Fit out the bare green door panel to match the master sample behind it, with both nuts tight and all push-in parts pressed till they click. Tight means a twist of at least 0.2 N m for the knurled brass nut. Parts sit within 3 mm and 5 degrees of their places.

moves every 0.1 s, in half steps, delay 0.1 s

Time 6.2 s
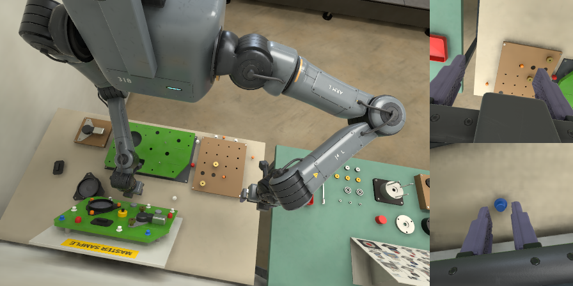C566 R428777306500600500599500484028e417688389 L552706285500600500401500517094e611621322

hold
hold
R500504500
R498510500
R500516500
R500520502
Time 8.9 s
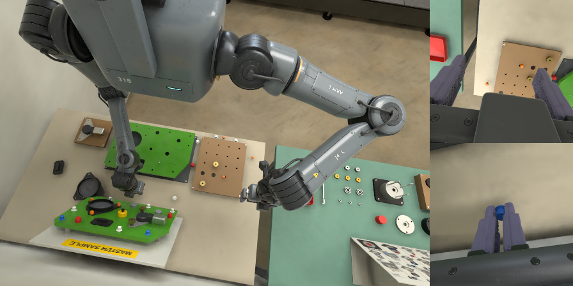C566 R430775307500600500599500484011e416688390 L552706285500600500401500517094e612621322

R584452548
R587462551
R590468550
R590470550
R587480551
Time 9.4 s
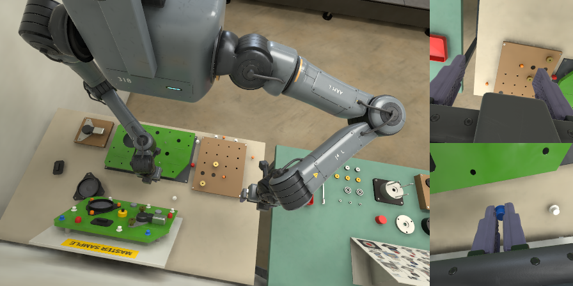C566 R452762320500600500599500484011e405688390 L552706285500600500401500517094e611621322

R579496550
R555516532
R524532513
R507524504
hold
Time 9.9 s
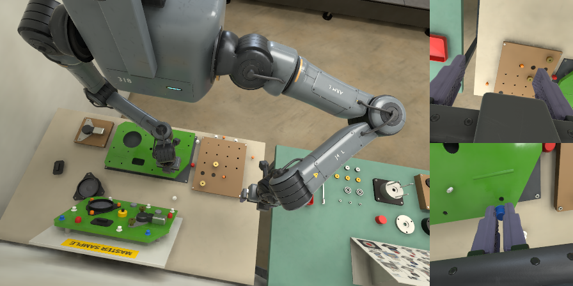C566 R469764330500600501599500484011e408689386 L552706285500600500401500517094e611621322

hold
R498500500
hold
R498510500
R498518502
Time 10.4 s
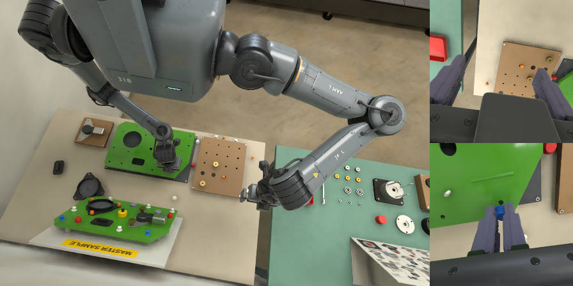C566 R469764330500600500599500484011e408689386 L552706285500600500401500517094e611621322

R500518502
R500516502
R500514500
R500514500
R500512500
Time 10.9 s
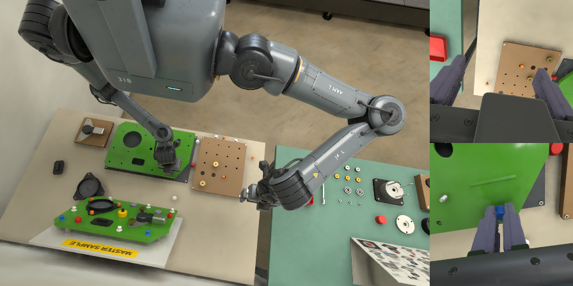C566 R469769330500600500599500484011e411688389 L552706285500600500401500517094e612621322

R500512502
R500514500
R500514500
hold
hold
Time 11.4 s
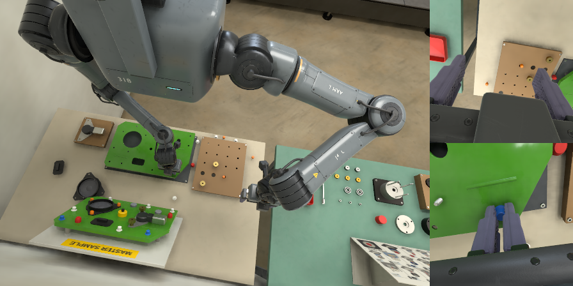C566 R469772330500600500599500484011e413688390 L552706285500600500401500517094e611621322

hold
R500504500500500500516
R500500500
hold
hold
hold
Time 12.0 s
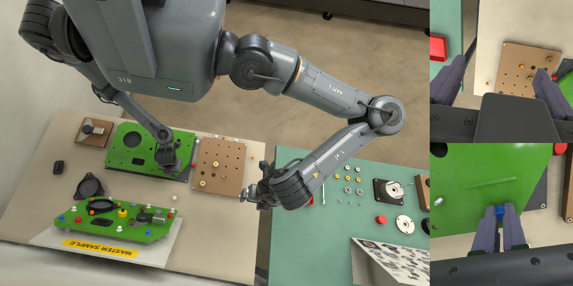C566 R469772330500600500599500484023e413688390 L552706285500600500401500517094e612621322

hold
hold
R500496498
R501474494500496500500
R502454482500492500500
R502464451500488500500
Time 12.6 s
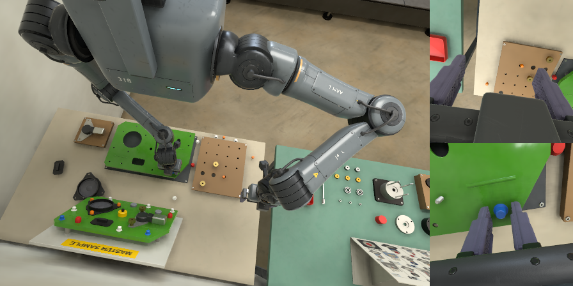C566 R469769329500600500599500485027e411688389 L552706285500600500401500517094e612621322

R506486422500484500500
R511506410500482500500
R508522412500480500500
R506536422500480500500
R506544434500484500500
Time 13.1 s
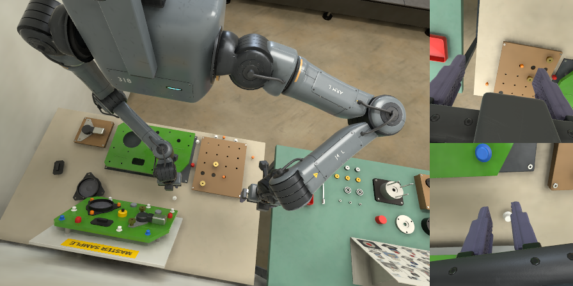C566 R471768308500600500600500502027e420690373 L552706285500600500401500517094e611621322

R504542462500490500500
R501536486498494500500
R500522500
hold
R500500500
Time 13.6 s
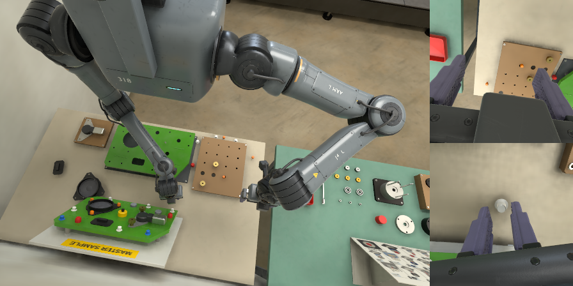C566 R471777300500600500600500510027e425689369 L552706285500600500401500517094e611621322

hold
hold
hold
R500506500
R500512500
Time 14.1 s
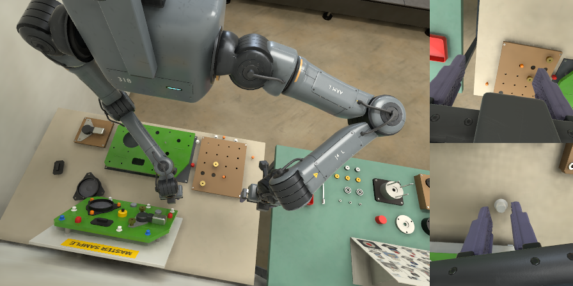C566 R471777300500600500600500510027e425689369 L552706285500600500401500517094e612621322

R500518500
R500520500
R500516500
R500510500
hold
